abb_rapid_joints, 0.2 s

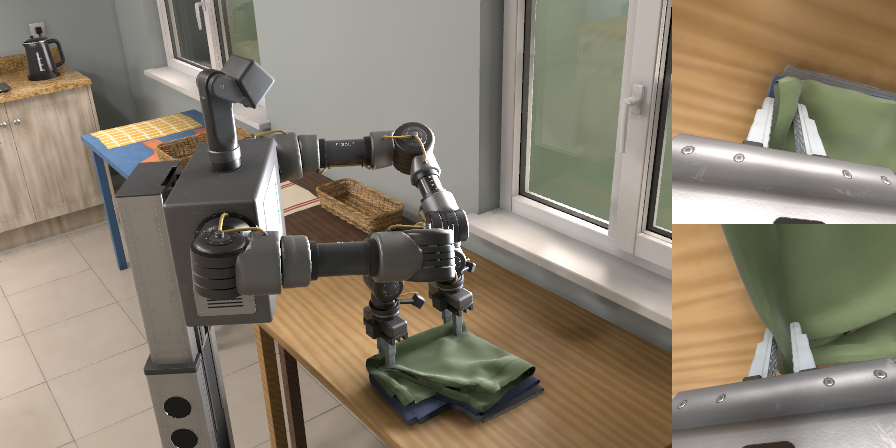R joints 85 -7 -115 106 -67 -11 -12, 354 20 814, -1 2 -100, 56 -82 -2, 16. L joints 91 10 -123 91 -60 -3 26, 521 128 815, 6 7 -100, 57 -82 -2, 24. Torso joints 748. Base. Camera 343 -1392 1836, -5 90 -43, 100 2 -8
T_ROB_R: MoveAbsJ [85.1,-7.3,-114.5,106.0,-67.1,-10.9,-12.4], vmax, fine, tool0;
T_ROB_R: g_MoveTo 16.3;
T_ROB_L: MoveAbsJ [91.3,9.6,-123.0,91.3,-60.4,-3.3,25.9], vmax, fine, tool0;
T_ROB_L: g_MoveTo 24.3;
Set_torso [747.7];
Set_base [0.0,0.0,0.0];

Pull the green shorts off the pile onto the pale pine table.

T_ROB_R: MoveAbsJ [84.9,-6.6,-114.3,106.0,-66.5,-10.8,-13.3], vmax, fine, tool0;
T_ROB_R: g_MoveTo 12.2;
T_ROB_L: MoveAbsJ [91.2,9.1,-123.2,90.6,-60.8,-2.8,25.8], vmax, fine, tool0;
T_ROB_L: g_MoveTo 24.5;
